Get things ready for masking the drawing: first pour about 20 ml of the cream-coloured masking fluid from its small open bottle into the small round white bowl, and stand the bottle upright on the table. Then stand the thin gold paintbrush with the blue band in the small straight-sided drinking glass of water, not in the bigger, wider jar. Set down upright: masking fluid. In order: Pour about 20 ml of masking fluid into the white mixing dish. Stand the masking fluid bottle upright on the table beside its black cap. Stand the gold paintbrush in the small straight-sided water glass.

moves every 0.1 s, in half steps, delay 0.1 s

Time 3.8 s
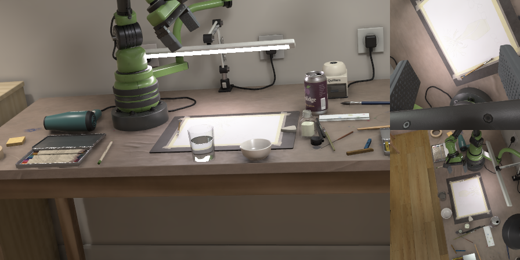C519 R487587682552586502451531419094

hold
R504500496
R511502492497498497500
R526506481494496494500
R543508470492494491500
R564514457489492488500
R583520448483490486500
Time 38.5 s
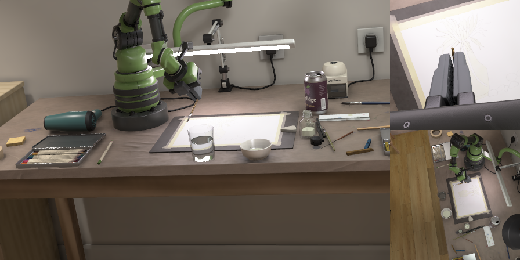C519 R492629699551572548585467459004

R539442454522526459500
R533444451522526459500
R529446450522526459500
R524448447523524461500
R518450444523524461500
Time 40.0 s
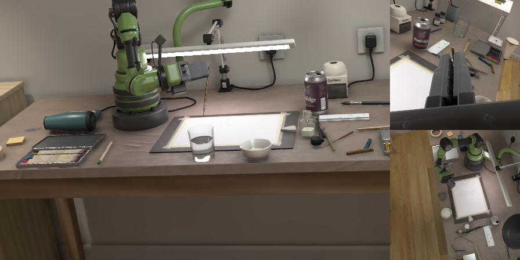C519 R497604665598491520514456411004

R475492454512520478500
R482496470507514485500
R489496483506508492500
hold
hold
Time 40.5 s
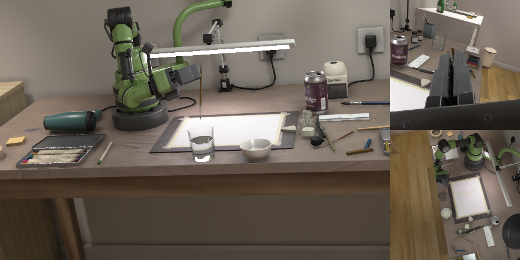C519 R493603658597477508499462408004

hold
R500500500
hold
R500504500
R500512497
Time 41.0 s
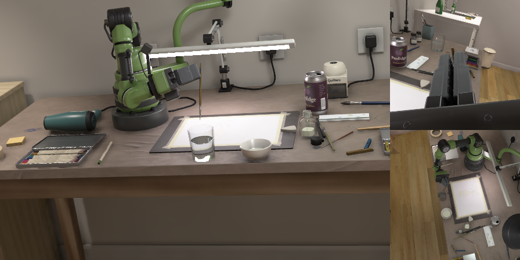C519 R493603657597477508498462407004

R499528496
R497548491
R496566487
R496580484
R496582484
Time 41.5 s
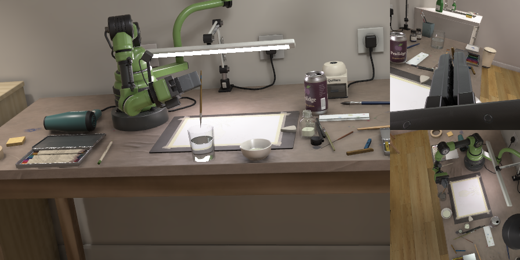C519 R493611656597477508499462407004

R495580486
R495568489
R496554490
R499538493
R499526496
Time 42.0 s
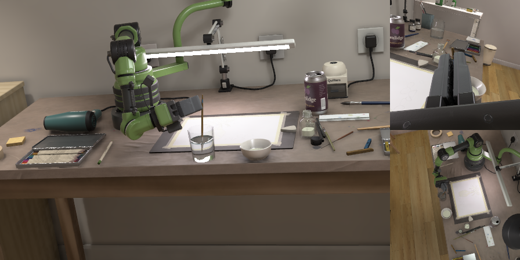C519 R492625653597477508499462407004

R500516497
hold
hold
R500500500
hold
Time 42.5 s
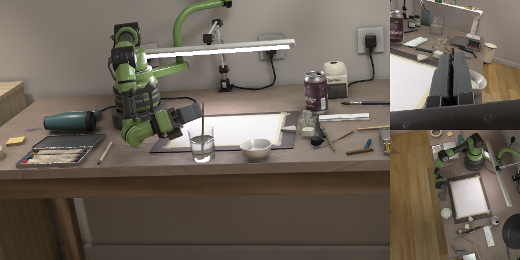C519 R492627653597477508499462407004

hold
R500500500500500500490
hold
R500500500500500500510
R500500500500500500509
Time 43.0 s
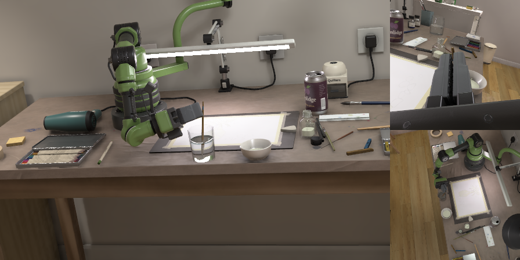C519 R492627653597477508499462407007

R497498500499500499511
R493498498
R479496498500500500507
R459494495
R436492495
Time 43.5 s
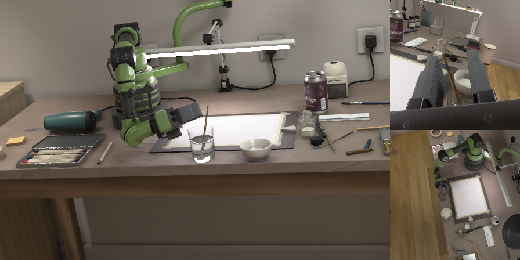C519 R489627652597477508499462407030

R418490493
R417490494
R429490496
R453494498
R476496498
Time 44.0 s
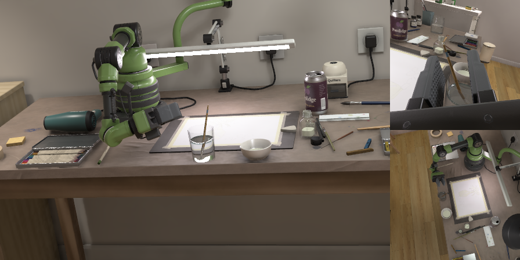C519 R475625651597477508498462407030

hold
hold
hold
hold
hold
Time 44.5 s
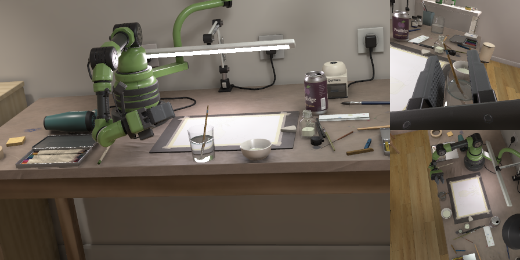C519 R473625651597477508499462407030

hold
hold
hold
hold
hold
